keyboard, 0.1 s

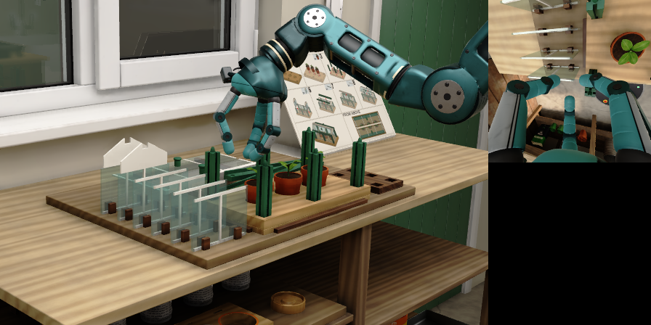R 10 315 1295, -21 96 -19, 95 25 19, 35, tips 0 -26 152, 22 13 153, -22 13 152. Base. Camera 1380, 1 25 97, 100 -3 0

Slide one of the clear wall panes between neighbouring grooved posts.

> a8 f9 s15 q1 j1
